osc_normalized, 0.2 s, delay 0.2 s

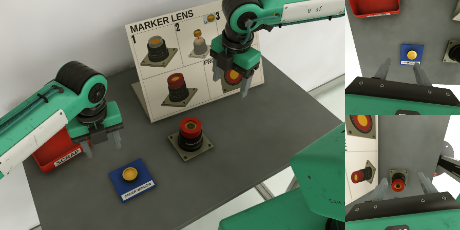R 490 -63 202, 0 0 -100, -93 -36 0, 76. L 465 283 150, 1 0 -100, 0 -100 0, 58. Camera 10 278 757, 61 -23 -76, -38 -93 -2

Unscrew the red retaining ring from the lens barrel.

[-0.003, 0.107, -0.089, -0.005, 0.007, -0.622, -0.38, 0.000, 0.001, 0.000, 0.000, 0.000, 0.000, -0.05]
